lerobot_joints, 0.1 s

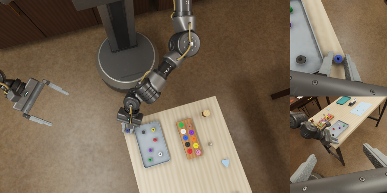R joints 50 73 -35 121 -56 6 -96, 521 -321 287, 52 62 -58, 77 -63 2, 110. L joints 62 -5 -80 58 -40 -38 -91, 647 -119 17, 51 -33 -80, -55 -84 0, 26. Torso joints 754. Camera 720 -56 977, -22 7 -97, 28 96 0
{"right_j1.pos": 50.2, "right_j2.pos": 73.1, "right_j3.pos": -34.9, "right_j4.pos": 120.9, "right_j5.pos": -55.6, "right_j6.pos": 5.5, "right_j7.pos": -96.3, "right_grip.pos": 100, "left_j1.pos": 61.9, "left_j2.pos": -4.5, "left_j3.pos": -80.0, "left_j4.pos": 57.9, "left_j5.pos": -39.8, "left_j6.pos": -38.3, "left_j7.pos": -90.7, "left_grip.pos": 24, "t1.pos": 753.7}

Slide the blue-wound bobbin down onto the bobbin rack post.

{"right_j1.pos": 50.2, "right_j2.pos": 73.1, "right_j3.pos": -34.9, "right_j4.pos": 120.9, "right_j5.pos": -55.7, "right_j6.pos": 5.5, "right_j7.pos": -96.3, "right_grip.pos": 100, "left_j1.pos": 61.8, "left_j2.pos": -4.5, "left_j3.pos": -80.1, "left_j4.pos": 57.9, "left_j5.pos": -39.8, "left_j6.pos": -38.3, "left_j7.pos": -90.7, "left_grip.pos": 0, "t1.pos": 753.7}
